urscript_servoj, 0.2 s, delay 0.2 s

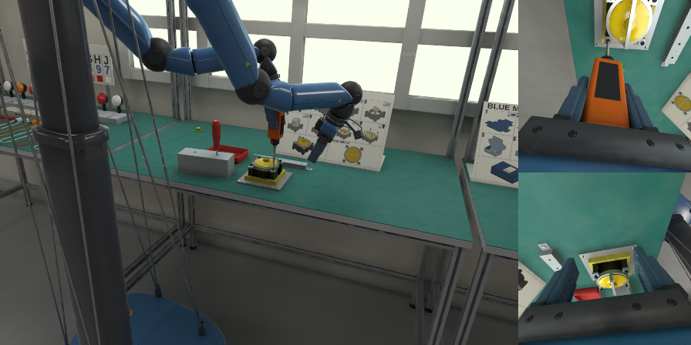R joints 37 21 69 16 -105 -133, 450 -422 123, -5 38 -93, -99 -13 0, 80. L joints -56 36 64 8 -88 -34, 395 -301 220, 0 -25 -97, 100 0 0, 46. Torso joints 830. Base. Camera -693 -817 567, 81 43 -40, 48 -88 3
servoj([0.6503, 0.3621, 1.2023, 0.2809, -1.8371, -2.3167]) # right
rq_move(38) # right
servoj([-0.9712, 0.6200, 1.1153, 0.1418, -1.5284, -0.5911]) # left
rq_move(129) # left
set_torso([0.830])
set_base([0.000, 0.000, 0.0000])

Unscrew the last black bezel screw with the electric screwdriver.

servoj([0.6500, 0.3686, 1.1906, 0.2806, -1.8337, -2.3174]) # right
servoj([-0.9712, 0.6241, 1.0801, 0.1340, -1.5089, -0.5932]) # left
rq_move(156) # left
